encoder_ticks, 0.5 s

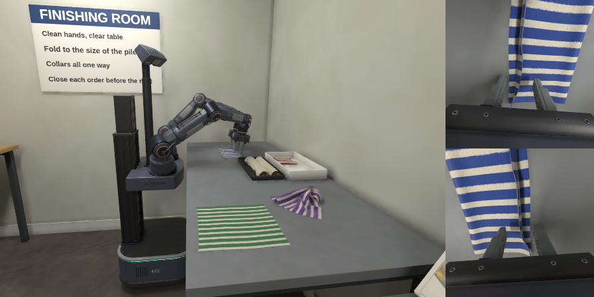R joints -16 60 22 56 -31 87 -51, 542 12 27, -17 0 -98, 98 1 -17, 44. L joints -9 46 2 69 -19 80 -71, 540 148 27, -17 0 -98, -98 0 17, 44. Torso joints 368. Base. Camera 206 -1507 401, 15 96 -22, 99 -15 1
1868,2732,2294,2681,1699,3041,1465,44,1945,2569,2075,2836,1828,2955,1237,44,368,0,0,2048

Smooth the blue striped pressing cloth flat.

1865,2709,2288,2721,1682,2993,1480,44,1941,2545,2073,2875,1814,2899,1248,44,368,0,0,2048
